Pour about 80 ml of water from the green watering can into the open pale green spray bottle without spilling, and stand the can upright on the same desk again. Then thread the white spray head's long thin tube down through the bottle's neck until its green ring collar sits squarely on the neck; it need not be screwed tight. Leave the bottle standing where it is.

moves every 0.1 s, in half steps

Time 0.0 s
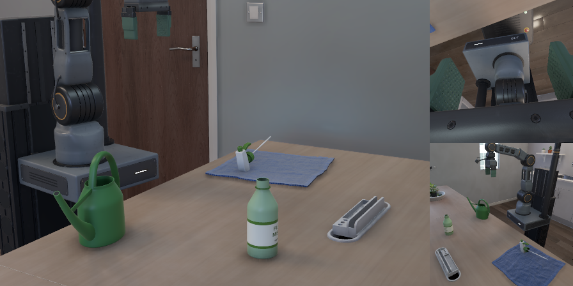C514 R461532632500600500433500426094e406504692

hold
R497506497500504500500
R493516494500510500500
R485534486498522499500
R476552475496534499500
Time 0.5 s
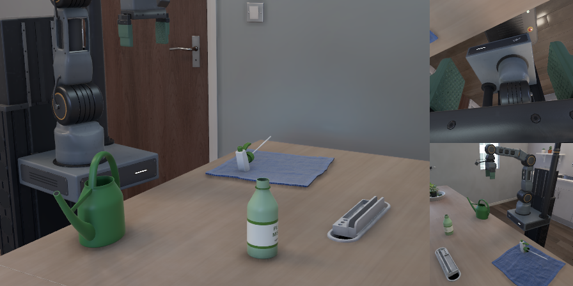C514 R459538630501600499424500435094e405504693

R468568466496544499500
R465582463496552501500
R463586461494556500500
R461586460494554498500
R459586460494554498500
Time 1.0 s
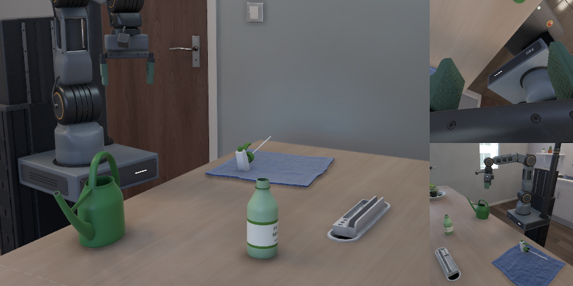C514 R448561620500600495402499479094e404504694

R461588460494556498500
R463584463494552498500
R464578465496546499500
R473562472496536499500
R484540481496524499500
